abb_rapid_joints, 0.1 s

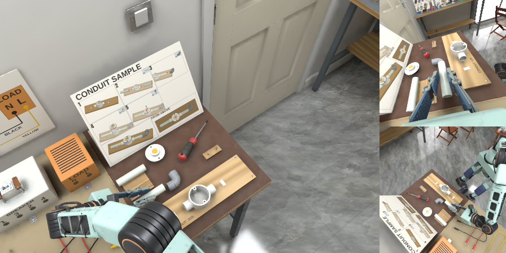R joints -35 60 20 77 -63 89 -34, 525 224 82, 32 -75 -57, -92 -39 0, 24. Torso joints 333. Camera 109 147 1082, 54 -10 -84, -21 -98 -2
MoveAbsJ [-35.0,59.8,19.7,77.5,-63.4,88.7,-34.5], vmax, fine, tool0;
g_MoveTo 24.2;
Set_torso [332.6];

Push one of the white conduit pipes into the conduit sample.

MoveAbsJ [-34.2,55.0,20.6,89.1,-62.1,86.5,-28.1], vmax, fine, tool0;
g_MoveTo 12.6;
